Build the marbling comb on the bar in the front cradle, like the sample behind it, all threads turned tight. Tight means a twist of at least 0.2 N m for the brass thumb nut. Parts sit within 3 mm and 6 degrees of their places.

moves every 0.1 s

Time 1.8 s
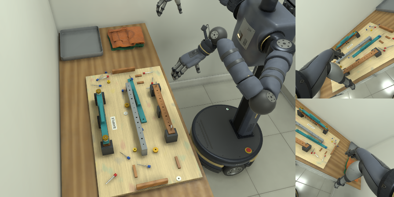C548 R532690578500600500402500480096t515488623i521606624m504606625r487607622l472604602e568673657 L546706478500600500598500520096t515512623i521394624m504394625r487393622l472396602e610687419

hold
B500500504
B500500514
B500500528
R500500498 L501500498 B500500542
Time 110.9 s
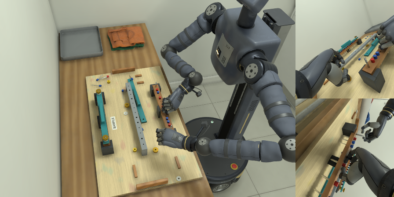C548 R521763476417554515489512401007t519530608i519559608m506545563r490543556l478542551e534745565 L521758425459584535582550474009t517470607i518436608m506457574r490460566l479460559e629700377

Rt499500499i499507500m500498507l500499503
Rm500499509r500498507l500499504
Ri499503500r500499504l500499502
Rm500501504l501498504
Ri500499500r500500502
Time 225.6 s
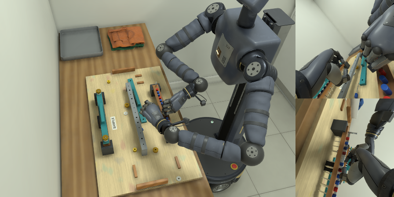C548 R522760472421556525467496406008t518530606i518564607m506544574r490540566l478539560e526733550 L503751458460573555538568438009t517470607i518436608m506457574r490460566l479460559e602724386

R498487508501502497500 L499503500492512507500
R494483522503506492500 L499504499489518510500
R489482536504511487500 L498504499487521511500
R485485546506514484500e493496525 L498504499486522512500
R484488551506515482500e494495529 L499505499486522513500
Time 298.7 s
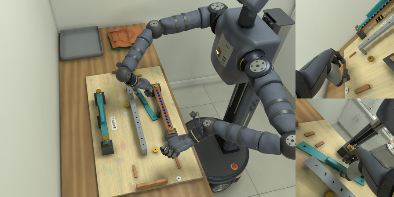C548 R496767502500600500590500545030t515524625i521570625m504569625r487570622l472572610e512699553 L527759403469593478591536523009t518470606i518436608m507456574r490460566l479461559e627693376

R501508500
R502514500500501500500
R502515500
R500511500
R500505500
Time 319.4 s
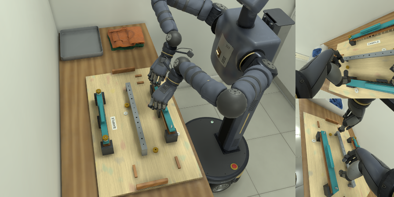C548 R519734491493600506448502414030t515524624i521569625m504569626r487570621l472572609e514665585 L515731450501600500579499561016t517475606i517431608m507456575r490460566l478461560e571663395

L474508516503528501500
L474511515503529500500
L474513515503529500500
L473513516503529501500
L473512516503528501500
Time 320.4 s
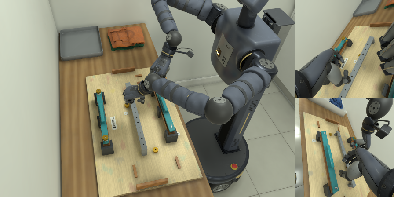C548 R519734491493600506448502414030t515524624i521569625m504569626r487570621l472572609e514664585 L487744467506600508592498460016t517475606i517431608m507456575r490460566l478461560e562676399

L474533516504529500500
L474539515503528501500
L477546514502525501500
L482548511502520501500
L489541507502513501500
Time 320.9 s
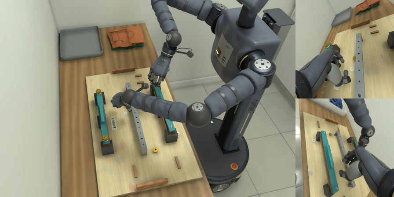C548 R519734491493600506448502414030t515524624i521569625m504569626r487570621l472572609e514664585 L475763474510599509566500425016t517475606i517431608m507456575r490460566l478461560e550701414

L494530503501507501500e494521518
L498518501
L500510500499501501500
L500505499
hold
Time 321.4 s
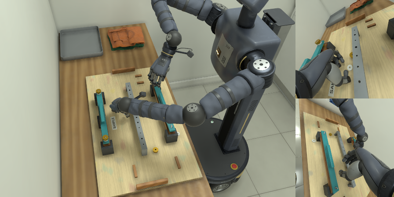C548 R519734491493600506448502414030t515524624i521569625m504569626r487570621l472572609e514665585 L472775476510599509558502419016t517475606i517431608m507456575r490460566l478461560e549707419

hold
hold
hold
L503505502
L506510504
L507511505
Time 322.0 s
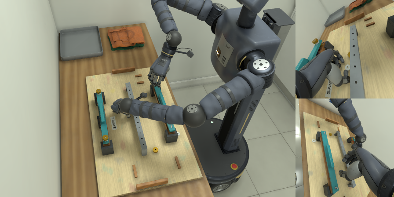C548 R519734491493600506448502414030t515524624i521569625m504569626r487570621l472572609e514665585 L474778477510599509558501419016t517475606i517431608m507456575r490460566l478461560e549708419

L505509504
L503509502
L501507500
L500503500
hold
L500501500
hold
Lt500496501i500505500
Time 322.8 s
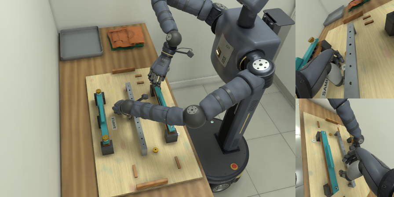C548 R519734491493600506448502414030t515524624i521569625m504569626r487570621l472572609e514665585 L475781477510599509559501419016t517475606i517431608m507456575r490460566l478461560e550710419

hold
Lt500495500i500505500
Li501505500
Li501505500
Lt500497500i501505500
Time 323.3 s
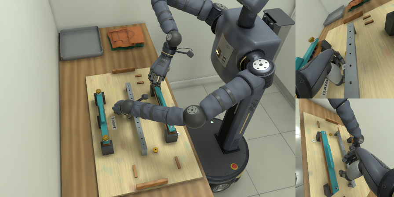C548 R519734491493600506448502414030t515524624i521569625m504569626r487570621l472572609e514665585 L475781477510599509559501419009t518471606i518439608m507456575r490460566l478461560e550710419

Lt500501500i500501499
Lt500498499i500503498m500500498r500500499l501500499
Lt500497498m500500497r500500497l501500497
L500497500t500496499i501504498m500500497
L500492501i501505498m500500497r500500497
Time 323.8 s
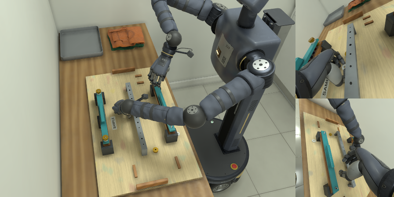C548 R519734491493600506448502414030t515524624i521569625m504569626r487570621l472572609e514665585 L475780477510599509558501419008t518470606i518439608m507456572r490460563l479461557e550710419

L500488500i501506498m500500497r500500497l500499498
L500486500t500496498m500500497l500500498
L500490500t500498498i501504498m500500497r500500497l501499498
L500496500t500499498m500500497r500499498l500499498
hold
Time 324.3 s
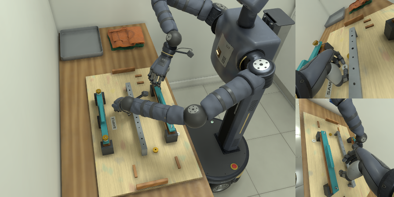C548 R519734491493600506448502414030t515524624i521569625m504569626r487570621l472572609e514665585 L475776477510599509558501419008t518470607i518439608m507456567r490460560l479460554e550708418

Li500504498r500498499
hold
hold
L501495500
L501488500e500490496
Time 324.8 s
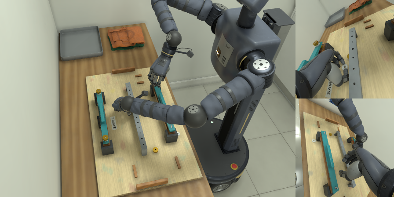C548 R519734491493600506448502414030t515524624i521569625m504569626r487570621l472572609e514665585 L475775477510599509558501419008t518470606i518439608m507456566r490458559l478460554e550707417

L504474497500499500500e504480487
L512463492500497500500e510474476
L526462482500494500500e520471463
L539468474501491500500t499498499e534471453
L547476468501489499500i501505498e541474453
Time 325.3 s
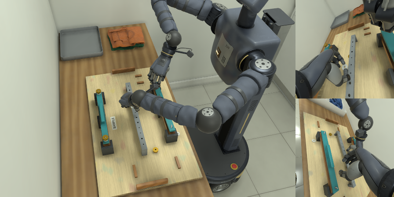C548 R519734491493600506448502414030t515524624i521569625m504569626r487570621l472572609e514665585 L488757469508599511567502426008t518470607i518439608m507456566r490458559l478460554e558694402

L550482467501488499500t499497498m500500499r500500499l500499499e547476456
L550485467500488499500t500496497i501506497m500499498r499499498l500499498
L550486467500488499500t500495497m500499497
L550488467500488499500i502507496r500499498
L551490467501488499500l500500499
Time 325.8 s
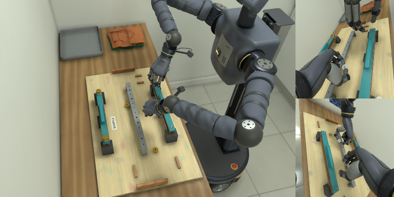C548 R519734491493600506448502414030t515524624i521569625m504569626r487570621l472572609e514665585 L514750452506599513582503443008t518470607i519439608m507455563r490457557l478459552e587685382

L548495468501488499500i501508496
L543502471500490499500
L531510479499493499500
L517515488499496499500t499496497i501506497
L506514495t499497497m500500499
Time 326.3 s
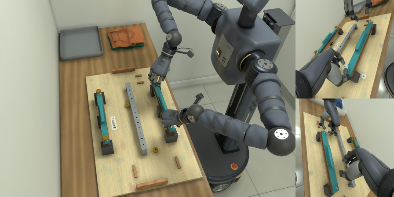C548 R519734491493600506448502414030t515524624i521569625m504569626r487570621l472572609e514665585 L531753440505599514589502455008t518470607i518439608m507455563r490457556l478459551e612687376

L501510499t499499498i501504498m499500500
L500505500500500500500m500501502r500501501l501500501
L500501500m500501503r500501502l501501502
hold
hold
hold
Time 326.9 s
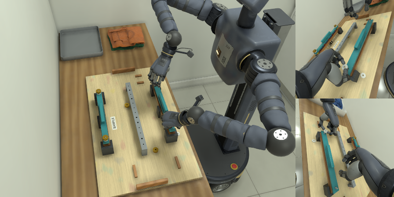C548 R519734491493600506448502414030t515524624i521569625m504569626r487570621l472572609e514665585 L531755440505599514589502455008t518470606i518439608m507456566r490458558l479460553e612688376

L500500501502500499500
L501500501504500497500
hold
L500501500
L500502500
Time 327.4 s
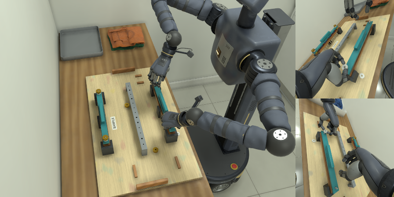C548 R519734491493600506448502414030t515524624i521569625m504569626r487570621l472572609e514665585 L532755441507598518589502455008t518470606i518439608m507456566r490458558l479460553e612688376

L500503500
L500503501
L500503501
hold
hold
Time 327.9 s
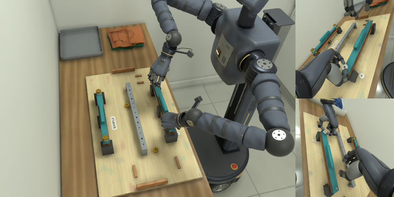C548 R519734491493600506448502414030t515524624i521569625m504569626r487570621l472572609e514665585 L532756441507598518589502455008t518470606i518439608m507456566r490458558l479460553e612688376

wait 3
L500503500
L500507500
L500507500
L500505500
L500503500
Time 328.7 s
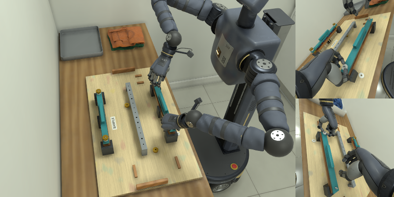C548 R519734491493600506448502414030t515524624i521569625m504569626r487570621l472572609e514665585 L531759441507598518589501455008t518470606i518439608m507456566r490458558l479460553e611689376

hold
hold
L500500500
Lt500499499i500503499m500500501r500500501l500500501
Li500501500
Lt500501500i500499500m500500499r500500499l500500499
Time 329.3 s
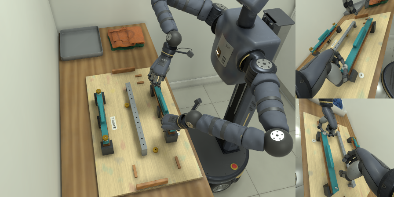C548 R519734491493600506448502414030t515524624i521569625m504569626r487570621l472572609e514665585 L532759441507598518589502455008t518470606i518439609m507456566r490458559l478460554e611689376

Lt500503501i500498500m500500499r500500499l500500499
Lt500504501i500496499
Lt500501500i500496500m500500503r500500502l500500502
Lm500500506l500500503
Lm500500506r500503504l500501503
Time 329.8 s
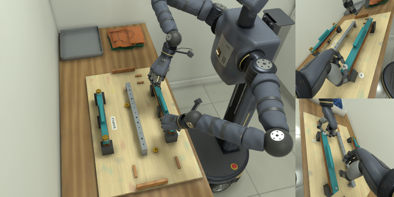C548 R519734491493600506448502414030t515524624i521569625m504569626r487570621l472572609e514665585 L531759441507598518589502455012t518472607i518434608m507456568r490458560l478460554e611689376

Li499499500m500500505r500502504l500500502
Lm500500503l500500502
Lr500500502
Lm500500501r500499503l501501503
hold
R500500501 L500499500t499503500i500498499
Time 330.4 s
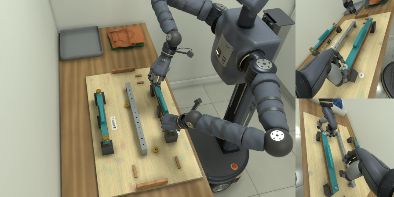C548 R519734491493600506448502414030t515524624i521569625m504569626r487570621l472572609e514665585 L531759441507598518589502455012t518472606i517433608m507456574r490460565l478461558e611689376

R497502505499501498500 L500495500
R493505511498501494500 L500489501500501500500e501494499
R483512526495503487500 L502481502495509500500
R473519540492505481500 L503477503489517501500
R467523549490506477500 L504482505486522501500
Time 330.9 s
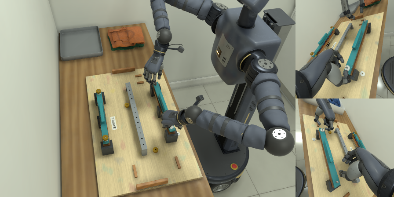C548 R515737498507600502446505416030t515524624i521569625m504569626r487570621l472572609e518672601 L532753440508599512585500448016t517475606i517431607m507456574r490459566l479461559e610686376

R466524551490506475500 L504489506486525501500
R466525551490507475500 L504494504486526501500
R467525550490507476500 L505497502486526500500e480490504
R468525549490506476500 L506499502487527500500e480489505
R470524546490505477500 L505500503488527500500e481493505
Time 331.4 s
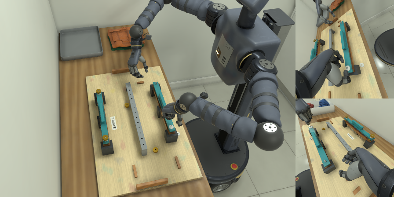C548 R498750525549585481440516421030t515524624i521569625m504569626r487570621l472572609e529689621 L534749442505598483553483417016t517475606i517431607m507456574r490459566l479461559e600681378

R478517534492504483500 L505502503489527500500e482495505
R488510519496502490500 L506503502489528500500
R495504507498501496500 L507503501489528500500
R499501501500500499500 L507504501490528499500
L506505502491528499500
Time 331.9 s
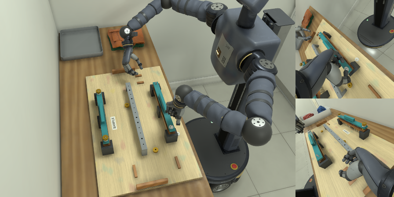C548 R490756537565570470441522423030t515524624i521569625m504569626r487570621l472572609e529696621 L537750442489592462501462407016t517475606i517431607m507456574r490459566l479461559e591679381

L505505502491528498500
R500500500500500500500 L506506502491528498500e483496508
L506506501492528498500e484494508
L506505500493528497500
L506505500493528496500
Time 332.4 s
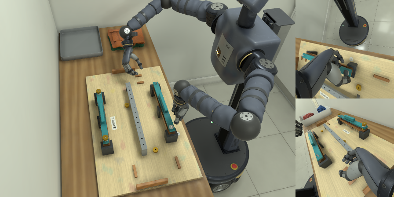C548 R490756537565570470441522423030t515524624i521569625m504569626r487570621l472572609e529695621 L540753443471587459454450426016t517475606i517431607m507456574r490459566l479461559e582677384

L506505501493529496500
L505505501493529496500
L505505500494528495500
L506505500494528494500e487496508
L506505500494528494500e487495508
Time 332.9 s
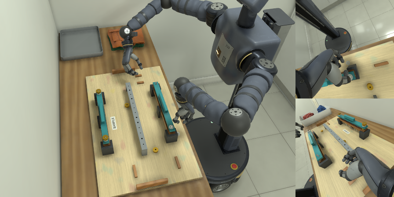C548 R490756537565570470441522423030t515524624i521569625m504569626r487570621l472572609e529695621 L542756443459585468420449467016t517475606i517431607m507456574r490459566l479461559e575677389

L504504500494528494500e486497510
L504505500495528492500e487499509
L504506500495528491500e487499509
L504507499495528491500e487499510
L504507499495527491500
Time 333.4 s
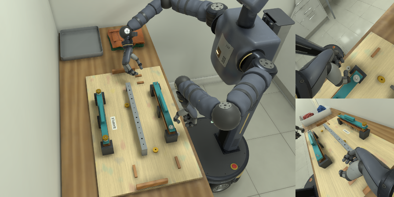C548 R490756537565570470441522423030t515524624i521569625m504569626r487570621l472572609e529695621 L544759444458589483410461518016t517475606i517431607m507456574r490459566l479461559e568676394

L504508500495527490500
L504509501495527489500
L503510500494527489500
L502512500494526489500
L502514501495526488500
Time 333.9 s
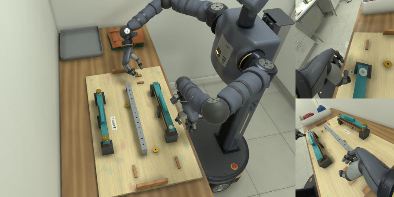C548 R490756537565570470441522423030t515524624i521569625m504569626r487570621l472572609e529695621 L546763444469595492422480560016t517475606i517431607m507456574r490459566l479461559e560678401

L503517501495525487500e482505520
L503520501494523487500e482508519
L502521501495519489500e484511519
L501517501497511493500e490511512
L500510500499504498500
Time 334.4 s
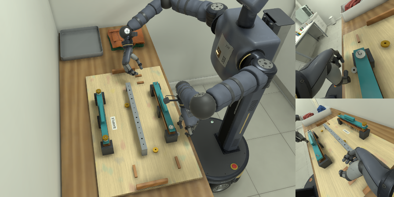C548 R490756537565570470441522423030t515524624i521569625m504569626r487570621l472572609e529695621 L548774445488599492452501588016t517475606i517431607m507456574r490459566l479461559e552683410

L501505500500501500500
hold
hold
hold
hold
L492504500
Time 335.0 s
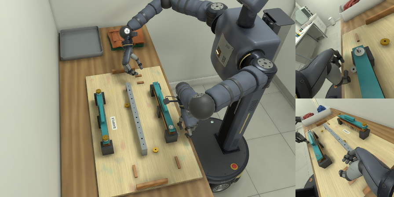C548 R490756537565570470441522423030t515524624i521569625m504569626r487570621l472572609e529695621 L548775445488599492452502588016t517475606i517431607m507456574r490459566l479461559e552684410

L485508500
L484510500
L487509501
L492508500
L497507500500500500500
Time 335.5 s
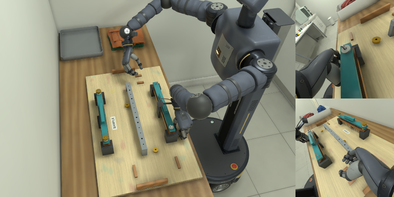C548 R490756537565570470441522423030t515524624i521569625m504569626r487570621l472572609e529695621 L542780445488599492452502588016t517475606i517431607m507456574r490459566l479461559e550686412

L500505500
hold
hold
R500500500 Lt500496501i500504501
hold
Li501505500
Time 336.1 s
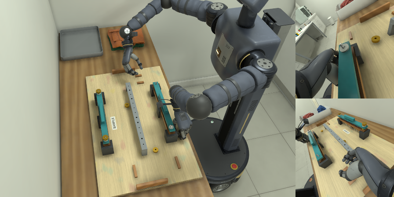C548 R490756537565570470441522423030t515524624i521569625m504569626r487570621l472572609e529695621 L541781445488599492452501588013t517473606i517434608m507456574r490459566l479461559e550687412

Lt501496500i501505500
Li501505500
Lt500499500i500505500
Lt500502500i500505500
Lt500499500i500502499
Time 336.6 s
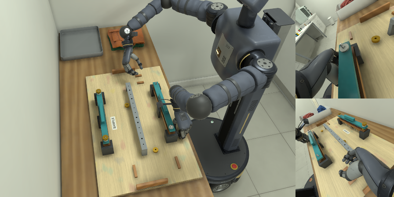C548 R490756537565570470441522423030t515524624i521569625m504569626r487570621l472572609e529695621 L541781445488599492452501588009t517472606i518440608m507456574r490459566l479461559e550687412

Lt501496499i501503498m500500498r500500498l500500498
Lm500500497r500500497
L500499499t500495498i501505498m500500497l501500497
L501495498i501506497m500500497r500500497
L500490499t499496498i501507497m500500497r500500497l501499498
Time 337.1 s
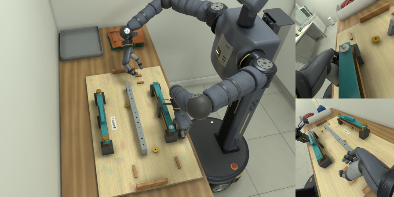C548 R490756537565570470441522423030t515524624i521569625m504569626r487570621l472572609e529695621 L541780445488599492452502588007t518470607i518439609m507456571r491460563l479461557e550686412

L500487500m500500497l500500498
L500488500t499498498i500505497m500500497r499500497l500500498
Lt499499498m500500497l500499498
Lm500500499r499499498
L500500500i501505498
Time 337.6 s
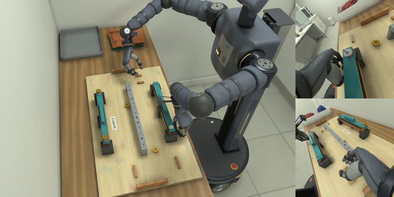C548 R490756537565570470441522423030t515524624i521569625m504569626r487570621l472572609e529695621 L541776444488599492452502588008t518470607i518439608m507456566r490459559l479460553e551684411

Li501504498r500499500
hold
hold
L500495500
L500487500
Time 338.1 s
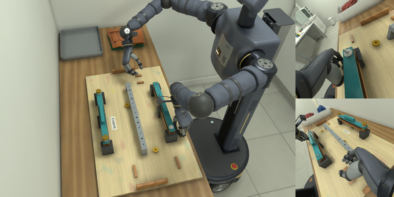C548 R490756537565570470441522423030t515524624i521569625m504569626r487570621l472572609e529695621 L541775445488599492452502588008t517470606i518439608m507456566r490459559l479459553e551683411

L500471501
L500457505500497501500
L494454519500488505500t500498499l500500501e499473508
L489459533500480508500t500497499i501505498e490479522
L485469542500475508500t500496498i501506497m500500499r500499499l500500499e485488528
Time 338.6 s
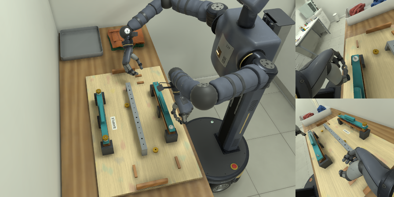C548 R490756537565570470441522423030t515524624i521569625m504569626r487570621l472572609e529695621 L539755452483598490439498579008t518470607i518439608m507456566r490459559l478459554e551672413

L484478545501473508500m500499498r500499498l500499498e484495530
L484485545502472507500t500495497i501507497e485499529
L484489544503472506500m500499498r500499498l500499498e486502529
L483492544503471504500i501508496m500500498e487505529
L483493545504471503500e489505527
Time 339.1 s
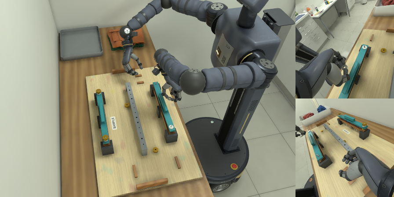C548 R490756537565570470441522423030t515524624i521569625m504569626r487570621l472572609e529695621 L530747476479596482408488538008t518470607i518439609m507455564r490457557l478458551e543671430

L482493545505472501500r500500499e490507527
L482493544505472499500e491509526
L482496543505472496500e492513526
L482501543505473495500
L481509542506474493500e493535524
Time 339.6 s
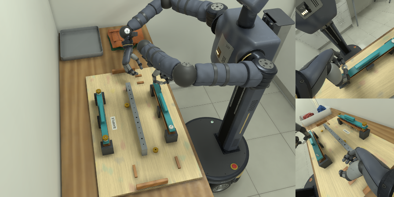C548 R490756537565570470441522423030t515524624i521569625m504569626r487570621l472572609e529696621 L520744500493598482401491486008t518470607i518439608m507455563r490457556l478458551e538677445

Re500500500 L483517538506476492500e495547522
L488523525504484494500e499544516
L494524512502492497500e501533510
L498518504501497499500i501507497
L500511500t499498498i501505498
